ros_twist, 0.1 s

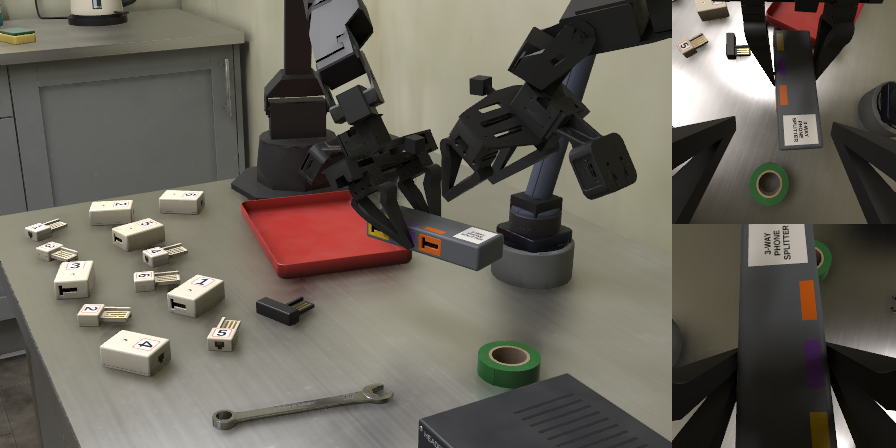R 194 15 952, -15 52 -84, 97 26 -1, 48. L 194 105 1033, 5 -56 -83, -99 -15 4, 66. Camera 765 736 1312, -51 -79 -36, -84 54 -1

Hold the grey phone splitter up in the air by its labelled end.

right_twist: {linear: {x: 0.025, y: 0.010, z: 0.028}, angular: {x: -0.01, y: 0.02, z: -0.43}}
right_gripper: {position: 0.043}
left_twist: {linear: {x: 0.000, y: 0.000, z: 0.000}, angular: {x: 0.00, y: 0.00, z: 0.00}}
left_gripper: {position: 0.066}
